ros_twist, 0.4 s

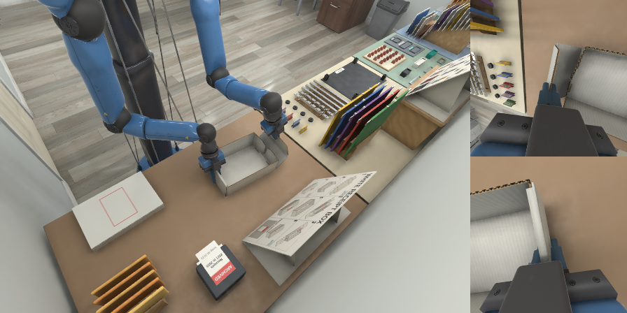R 405 -91 23, 31 -11 -95, -35 -94 0, 14. L 505 181 132, 11 31 -94, -33 -88 -33, 2. Base. Camera 735 -501 914, -31 50 -81, 80 60 7

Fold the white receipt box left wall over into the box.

right_twist: {linear: {x: 0.000, y: 0.000, z: 0.000}, angular: {x: 0.00, y: 0.00, z: 0.00}}
right_gripper: {position: 0.010}
left_twist: {linear: {x: -0.045, y: -0.119, z: 0.038}, angular: {x: 0.36, y: -0.13, z: -0.01}}
left_gripper: {position: 0.000}
cmd_vel: {linear: {x: 0.000, y: 0.000}, angular: {z: 0.000}}
